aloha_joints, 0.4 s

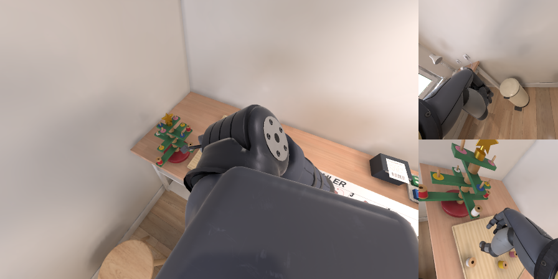R joints -46 16 28 132 2 -68 55, 236 -459 152, 4 2 -100, 53 -85 0, 21, tips 15 22 124, 15 72 125, 6 43 74, -10 40 66, -22 39 59. L joints 9 79 -75 121 -28 -64 125, 337 410 118, 23 12 -97, -88 -41 -26, 0, tips 21 -44 80, 18 -48 125, 6 -43 74, -10 -40 66, -22 -39 60. Torso joints 881. Base. Head -71 52. Camera 74 -71 785, 20 -58 -79, -95 -32 0
[0.154, 1.384, -1.306, 2.106, -0.481, -1.124, 2.177, 0.00, 0.021, -0.044, 0.080, 0.018, -0.048, 0.125, 0.006, -0.043, 0.074, -0.010, -0.040, 0.066, -0.022, -0.039, 0.060, -0.800, 0.275, 0.489, 2.304, 0.036, -1.179, 0.964, 0.22, 0.015, 0.022, 0.124, 0.015, 0.072, 0.125, 0.006, 0.043, 0.074, -0.010, 0.040, 0.066, -0.022, 0.039, 0.059, 0.881, 0.000, 0.000, 0.000, -1.240, 0.909]

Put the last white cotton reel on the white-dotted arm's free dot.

[0.153, 1.383, -1.306, 2.105, -0.481, -1.125, 2.177, 0.00, 0.022, -0.045, 0.081, 0.017, -0.048, 0.125, 0.006, -0.043, 0.075, -0.010, -0.040, 0.066, -0.022, -0.039, 0.060, -0.756, 0.223, 0.123, 2.215, -0.465, -1.328, 0.921, 0.22, 0.015, 0.021, 0.124, 0.015, 0.071, 0.125, 0.006, 0.043, 0.075, -0.010, 0.040, 0.065, -0.021, 0.039, 0.059, 0.882, 0.000, 0.000, 0.000, -1.240, 0.909]
